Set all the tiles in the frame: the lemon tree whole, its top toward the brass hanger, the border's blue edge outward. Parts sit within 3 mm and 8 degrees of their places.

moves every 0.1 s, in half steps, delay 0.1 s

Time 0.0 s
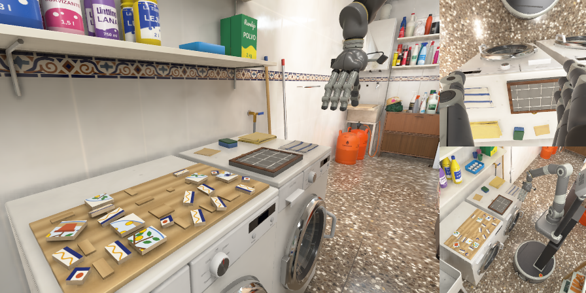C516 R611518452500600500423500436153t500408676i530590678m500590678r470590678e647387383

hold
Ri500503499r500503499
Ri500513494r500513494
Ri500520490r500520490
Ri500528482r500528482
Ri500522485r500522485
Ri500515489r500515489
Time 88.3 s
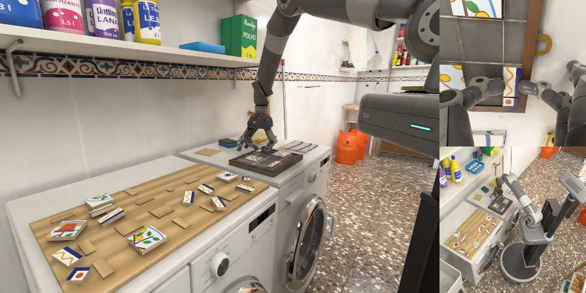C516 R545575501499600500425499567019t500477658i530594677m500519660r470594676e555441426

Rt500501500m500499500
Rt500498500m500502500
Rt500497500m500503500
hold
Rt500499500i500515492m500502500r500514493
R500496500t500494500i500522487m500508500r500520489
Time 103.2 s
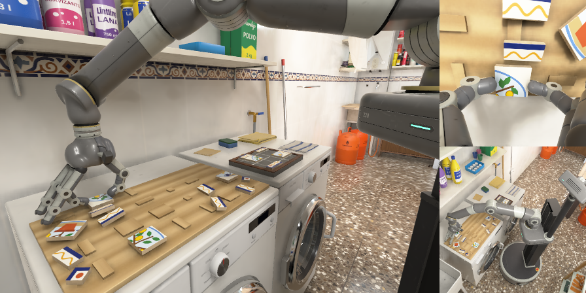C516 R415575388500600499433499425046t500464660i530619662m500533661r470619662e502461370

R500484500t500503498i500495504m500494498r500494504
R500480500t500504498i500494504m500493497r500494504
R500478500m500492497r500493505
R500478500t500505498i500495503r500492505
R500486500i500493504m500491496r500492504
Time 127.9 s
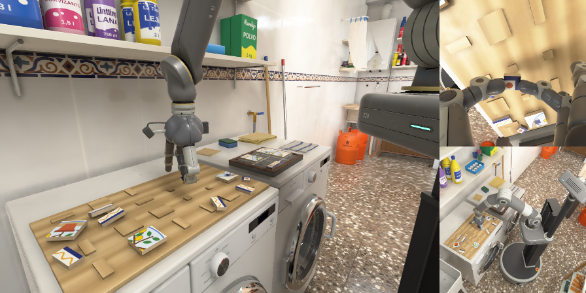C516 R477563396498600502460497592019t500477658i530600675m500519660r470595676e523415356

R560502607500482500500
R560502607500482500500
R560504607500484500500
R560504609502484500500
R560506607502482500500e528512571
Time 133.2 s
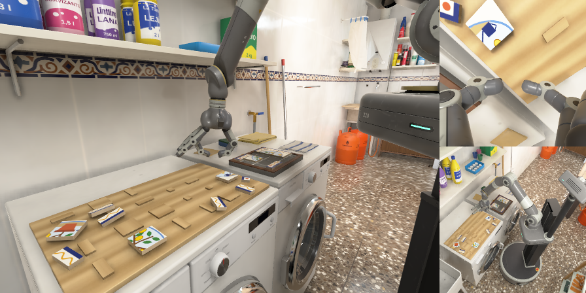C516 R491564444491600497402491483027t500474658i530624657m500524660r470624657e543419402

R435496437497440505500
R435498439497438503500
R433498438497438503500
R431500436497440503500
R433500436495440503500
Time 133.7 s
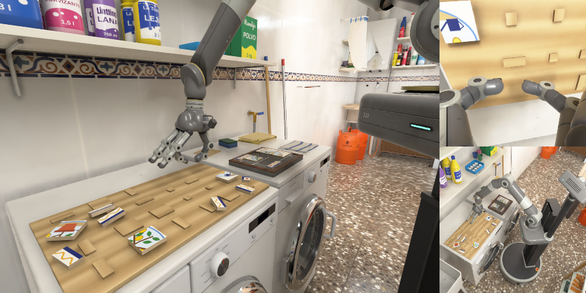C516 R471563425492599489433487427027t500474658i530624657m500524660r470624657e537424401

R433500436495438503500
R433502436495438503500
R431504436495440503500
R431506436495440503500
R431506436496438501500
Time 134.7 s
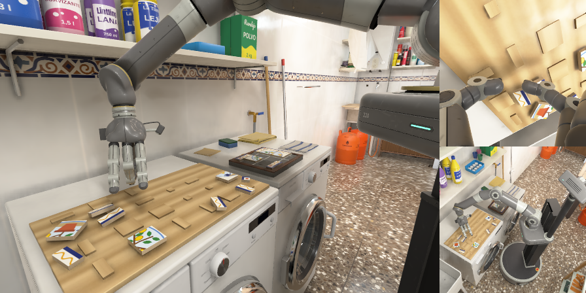C516 R436565391509598480538478410027t500474658i530624657m500524660r470625657e514449393

R450514451498454500500
R462518464500464500500
R472524472500474500500
R481526483500486500500
R490524491500492500500e496542493
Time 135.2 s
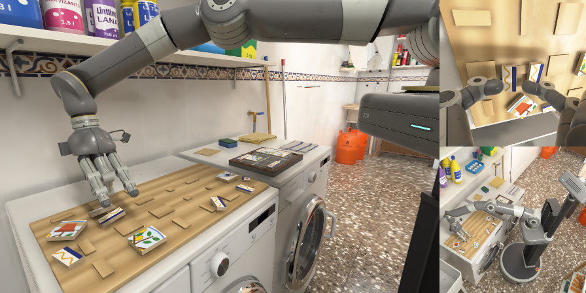C516 R423570379518597483570475433027t500474658i530624657m500524660r470625657e503469379

R496514499
hold
hold
hold
R500502498
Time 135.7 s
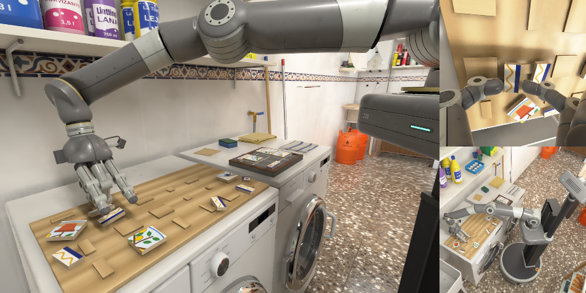C516 R422573377519597484572475435027t500474658i530624657m500524660r470625657e502475378

R503504497501500502500
R503508497503500505500
R502508499
R502510499
R500510498t500504500m500495500
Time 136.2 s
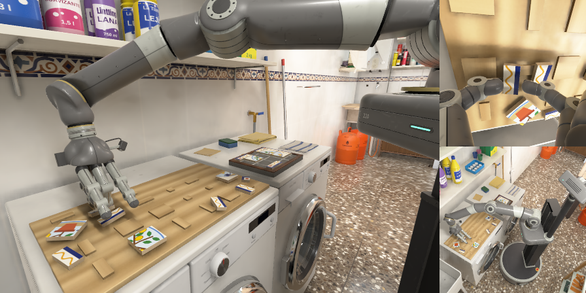C516 R423575377517597485573478435027t500474658i530624657m500524660r470625657e503472379

R500506498t500505500
R500502500m500495500
R500502500t500504500m500494500
Rt500499499m500498499
Rt500501498i500498501m500494497r500497503
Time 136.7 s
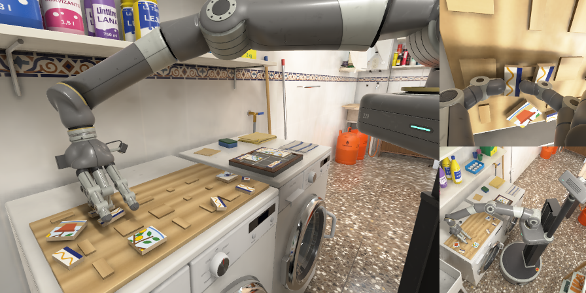C516 R423576377517597485573478435020t500477658i530624657m500520661r470625657e503473379

Ri500496503r500495505
Rt500503499i500495504r500493506
Rt500504499i500492506m500494498r500492506
R500496500t500505498i500492506m500493497
R500490500i500492506r500492506
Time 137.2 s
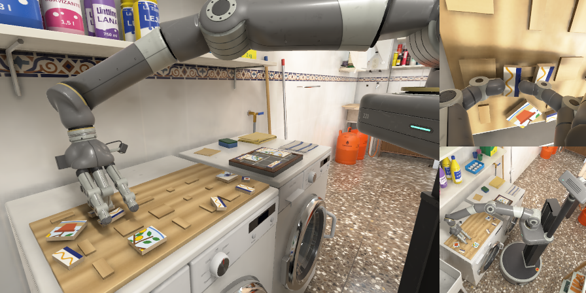C516 R423576377517597485573478435019t500476658i530619662m500519660r470617663e503473379

R500484500t500506497i500492505m500491496r500492505
R500482500i500492505r500492505
R500478500t500507497i500492505m500490496r500492505
R500478500i500492505m500490495r500492505
R500486500i500492505r500492505
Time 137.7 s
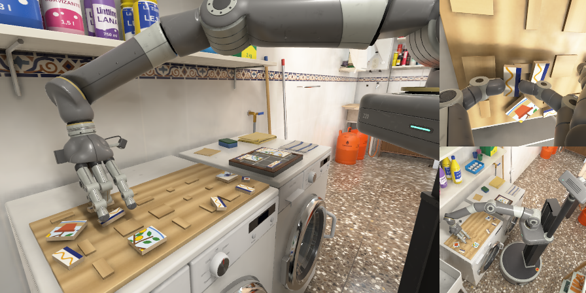C516 R423572377517597485573478435019t500477658i530606670m500519660r470606670e503470379

Ri500492504r500494503
hold
Rr500497501
R504498501500502500500i500498501r500497501
R511488507500506500500
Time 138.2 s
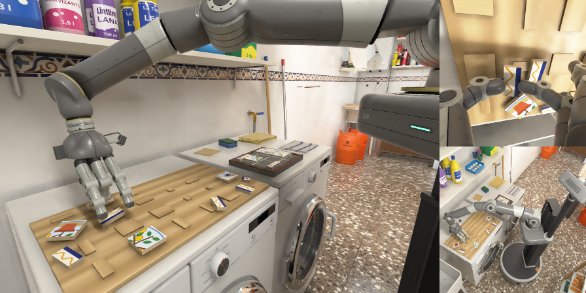C516 R423570377517597485573478435019t500477658i530596676m500519660r470598675e503469379

R522478520501510502500
R542476537501518502500
R562478550501526502500
R579484565503532503500
R591486574505538503500
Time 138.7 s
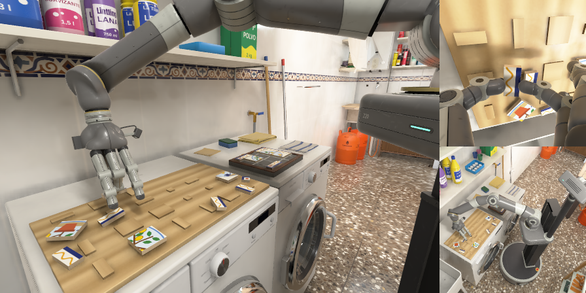C516 R431566384513598485563480425019t500477658i530595676m500519660r470595676e511454389

R596488577503540503500
R596490577503540503500
R594492577506540501500
R593494576506540501500
R594496577504540501500
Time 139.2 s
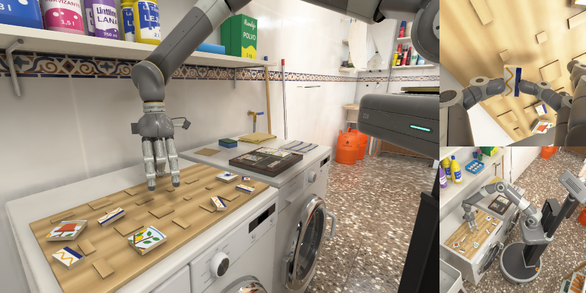C516 R459563407503599487528487405019t500477658i530595676m500519660r470595676e534430405

R594498577504540499500
R594498577506540499500
R595500575506540499500
R594502577507540498500
R592504578507540498500
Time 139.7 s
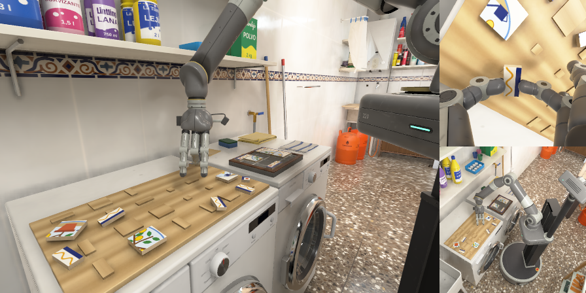C516 R485563428498600492489492401019t500477658i530595676m500519660r470595676e550421409

R593506576507540498500
R595506575507540498500
R593508576507540498500
R591510576505538497500
R580510567505534497500
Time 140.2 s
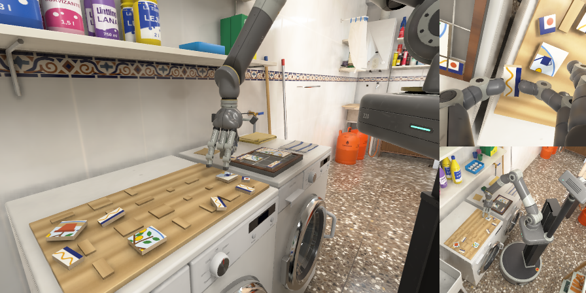C516 R511565450498600499452498412019t500477658i530595676m500519660r470595676e560418413

R567508555505530497500
R548508539505522497500
R533510527503514497500
R519516515500508498500
R510520509
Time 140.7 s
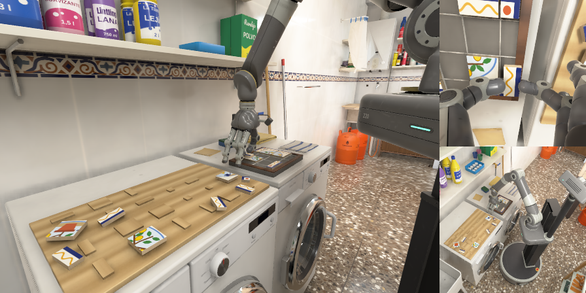C516 R525567461500600502435502424019t500477658i530595676m500519660r470595676e563419415

R505520503
R500514500502500500500
hold
R500502498
hold
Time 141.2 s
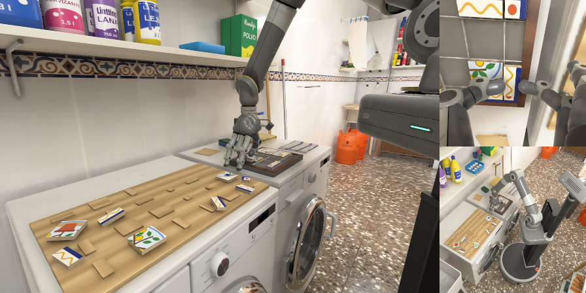C516 R526572463500600502433502425019t500477658i530595676m500519660r470595676e563422417

hold
R500502500
R500506500
R500510500498500501500
R500512500
R500510500500500500500
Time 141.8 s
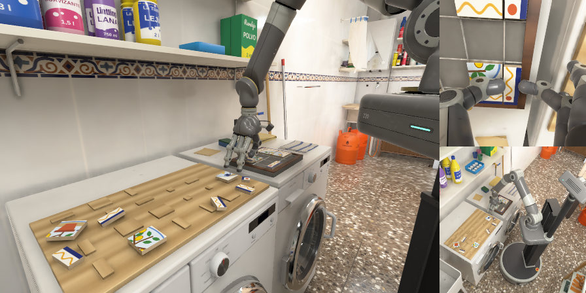C516 R526573462500600502433501425019t500477658i530595676m500519660r470595676e563423418

R500506500
hold
hold
Rt500503498m500495498
Rt500500501m500499500
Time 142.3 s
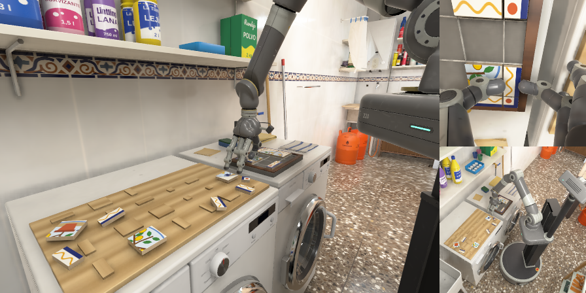C516 R526574463500600502433501425019t500477658i530595676m500519661r470595676e563424419

Rt500498500m500501500
Rt500497500m500503500
hold
hold
Rt500497501
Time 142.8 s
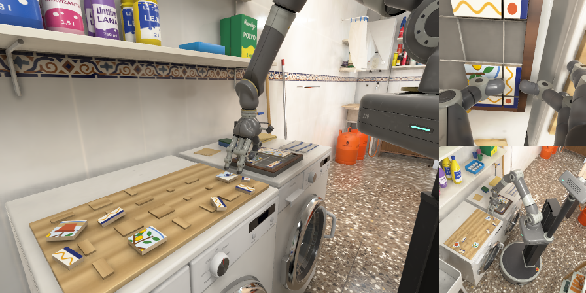C516 R526575462500600502434501425024t500475658i530595676m500522661r470595676e563424419

hold
R500496500t500490501i500510495m500508500r500510495
R500488500t500482505i500517491m500516504r500517491
R497480495t500485504i500522486r500517490
R491472487t500493503r500516489
R479472468i500512490m500503500r500514490
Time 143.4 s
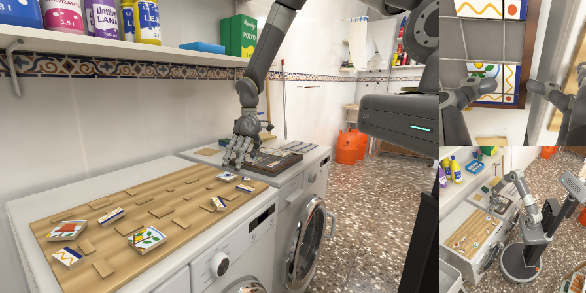C516 R526572462500600502433501425050t500461661i530610668m500534664r470610669e563422418

R466474446498500500500t500501500i500508493r500511492
R455482425t500501500i500506495
R442490408498500500500r500502498
R439500403i500502499r500501499
R446506411498500500500
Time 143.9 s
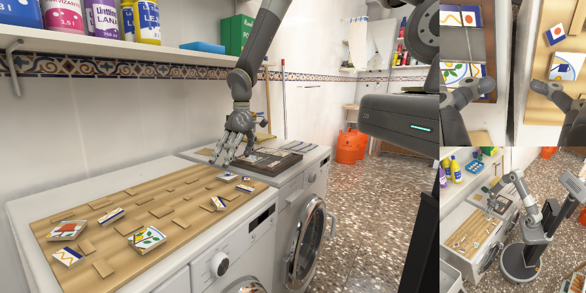C516 R516566446500600501433501425054t500461662i530624657m500537664r470623659e557415408

R458512428r500504497
R467518449498500501500r500503497
R479522466r500501498
R488520481
R495516488
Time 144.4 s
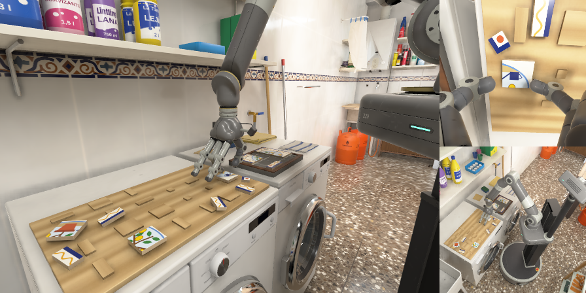C516 R505570428500600500433500426054t500461662i530625657m500537664r470624657e547416402

Rr500501500
Rr500500501
Rr500500501
hold
R500502500
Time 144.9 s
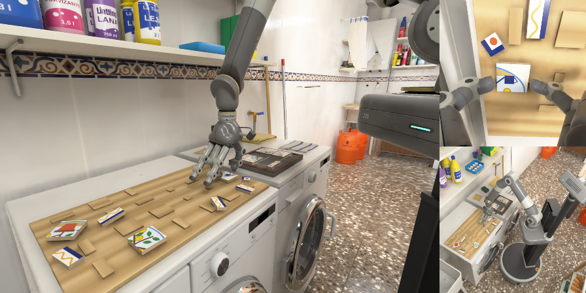C516 R504572427499600500433499425054t500461662i530625657m500537664r470625657e546417402

R500506500r500501499
R500512500
R500514500
R500512498t500505496m500495496r500501499
R500506500
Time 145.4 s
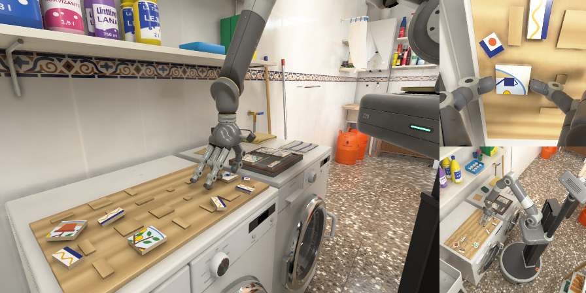C516 R504574427499600500433499425054t500461662i530625657m500537664r470624658e545418403

R500504500m500495497
Rm500497499
Rt500498502m500498499
Rt500500503i500499501m500495498r500501499
Rt500502502i500495504m500493497r500497502
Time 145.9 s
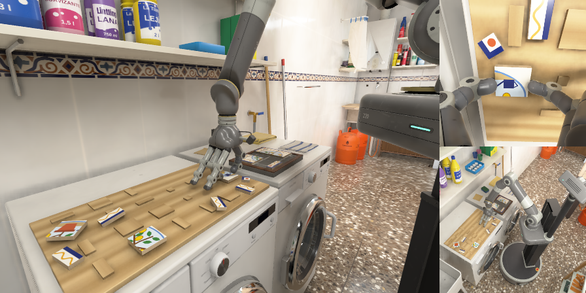C516 R504576427499600500433499425047t500464658i530625657m500533660r470623659e545419403

R500500500t500503500i500493506m500494498r500495504
R500498500
R500494500i500494505
R500488500i500496503r500502499
R500482500
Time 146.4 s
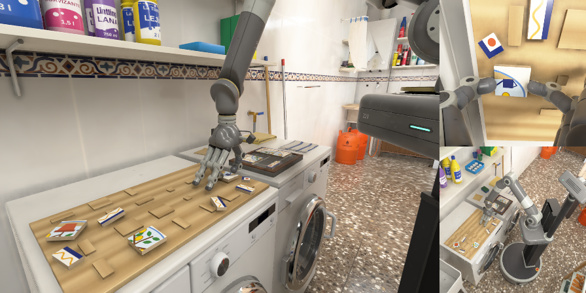C516 R504575427500600500433499425046t500463660i530618663m500532660r470614666e545419403

R500480498t500505498i500497502m500493498r500500499
R500478498i500495503m500492498r500498501
R500482500t500506498i500493504m500491498r500494504
R500490502t500507497i500492505m500490497r500492505
Ri500492505r500492505
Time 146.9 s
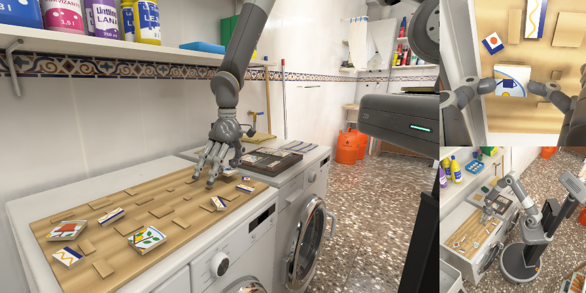C516 R504570426499600500433499425046t500463660i530610668m500532660r470613666e547415401

Rt500507496i500492505r500492505
Ri500493504r500492505
R505496503r500492504
R516488512
R531482526i500497501m500489496
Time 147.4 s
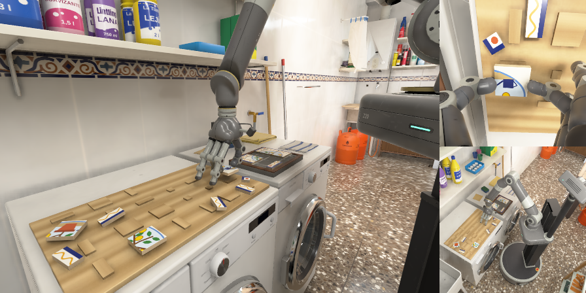C516 R505569427499600500433499425046t500463660i530600674m500532661r470600674e548415401

R550482541r500497501
R568488558500500498500
R582494569i500497501
R589496575502500499500
R591500576
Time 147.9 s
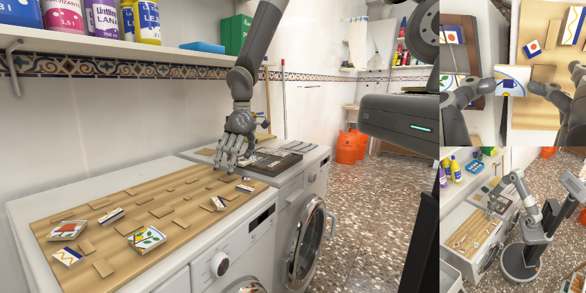C516 R522566442500600500433500425046t500463659i530595676m500532661r470595676e562412408

R586504570502500499500
R574506561
R556506549
R541506535
R524510520502500499500
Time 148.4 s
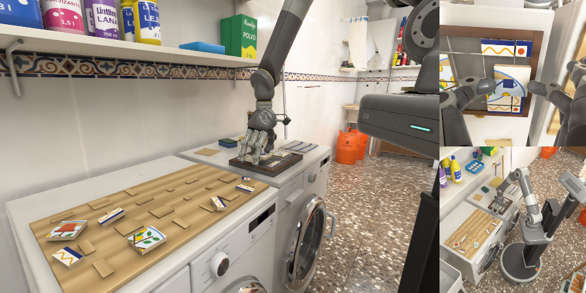C516 R541567458501600501433501425046t500463659i530594676m500532661r470595676e572414414

R512516511
R505518505
R504516501
R500510500
hold
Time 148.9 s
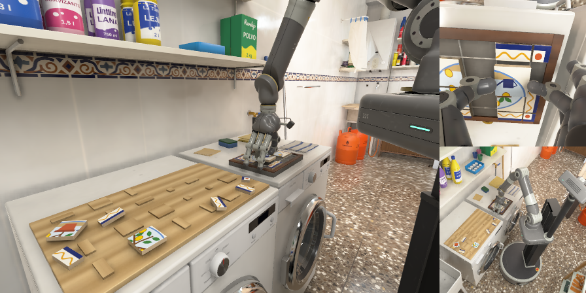C516 R545571461501600502434502425046t500463659i530594676m500532661r470595676e573417417

R500500500
hold
hold
R500502500498500501500
R500508500
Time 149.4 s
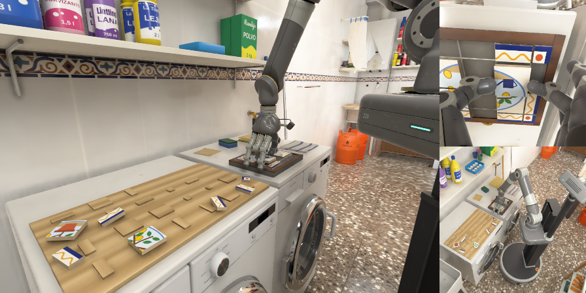C516 R545571461501600502434502425046t500463659i530594676m500532661r470595676e573418418

R502512500498500501500
R502512500
R500510500
R500506500
hold
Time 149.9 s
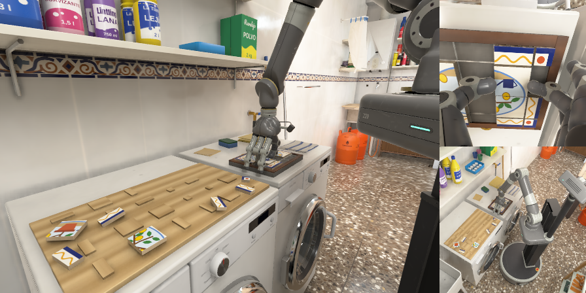C516 R545574461500600500433500425046t500463659i530594676m500532661r470595676e574420420

hold
R500500498t500506498m500492498
Rt500502499m500497499
R500500500t500499501m500501500
Rt500498504m500502500
hold
Rt500499501i500502499m500503500r500502499
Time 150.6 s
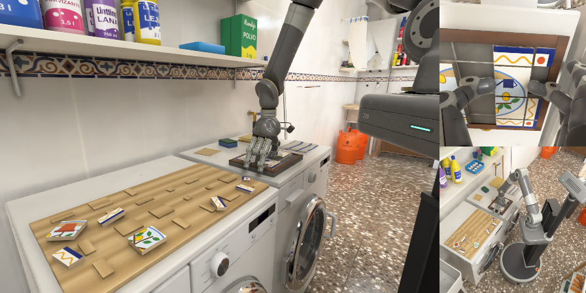C516 R545575461500600500433500425049t500462661i530594676m500533661r470595676e574420420

Rm500502500
R500492500
R499484498500502500500
R496476493500506500500t500501498i500511494m500501501r500511494
R490470483500512500500t500505496i500529481m500496499r500528482
R477470468500524502500t500512497m500489499
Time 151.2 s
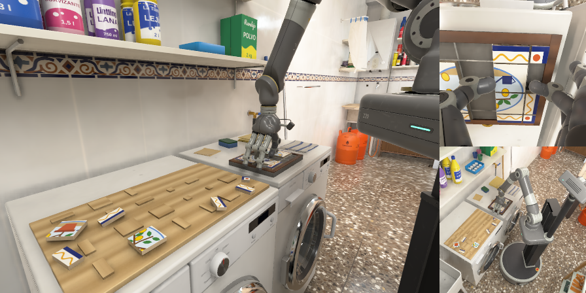C516 R544571460500600500431501428051t500462661i530601673m500536661r470602672e574418418

R465476450498538501500t500502499i500517488m500497499r500515489
R455486433498550500500t500500499i500506495m500497500r500505495
R447492423498560500500t500505499m500495500r500502498
R444498416500564502500t500506499i500499500m500495499r500501499
R446502419500562502500t500504500i500501500m500497500r500501499
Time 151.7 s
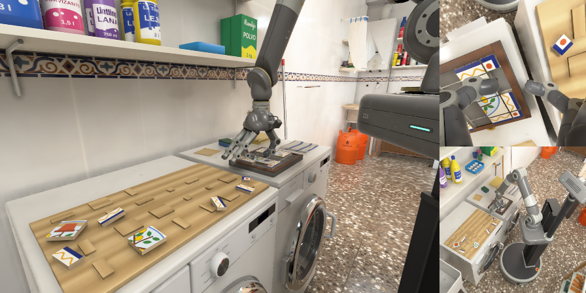C516 R533566443499600500406499465035t500469658i530624657m500527660r470624657e565411408

R450506426500556502500t500501499m500498499r500500501
R456510438500546502500t500502499i500498503m500494498r500496504
R468518453498534501500t500499500i500500501m500499500r500499500
R479526466498526500500t500502500i500497502m500496499r500499501
R487528478500516500500i500501499m500502501r500502498
